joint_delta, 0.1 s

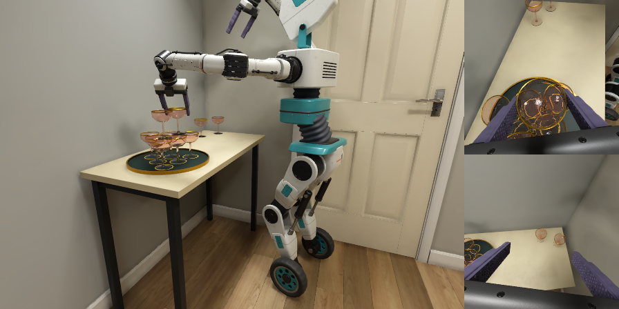R joints 145 -5 -82 51 -77 103 -122, 458 60 1384, 59 7 -80, 7 -100 -4, 128. L joints 99 94 -93 82 119 -80 -64, 428 517 986, 35 -44 -83, -78 -62 0, 88. Torso joints 347. Base. Camera -525 1229 1114, 63 -73 -28, -76 -66 0

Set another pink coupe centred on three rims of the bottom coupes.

R500500500501500500500500 L497501498501501504498524 B500500500
